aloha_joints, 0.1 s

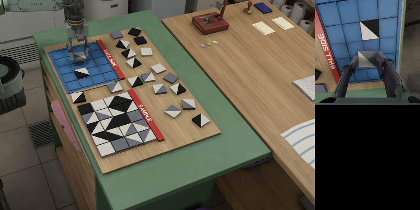R joints -100 108 80 116 -111 -90 -101, 556 260 67, 1 0 -100, -99 13 -1, 47. Torso joints 618. Base. Camera 192 -1008 1081, 37 61 -70, 89 -45 8
[-1.743, 1.888, 1.391, 2.027, -1.936, -1.579, -1.759, 0.39, 0.618, 0.000, 0.000, 0.000]

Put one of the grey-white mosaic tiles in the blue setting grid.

[-1.787, 1.897, 1.423, 2.015, -1.926, -1.564, -1.789, 0.35, 0.618, 0.000, 0.000, 0.000]
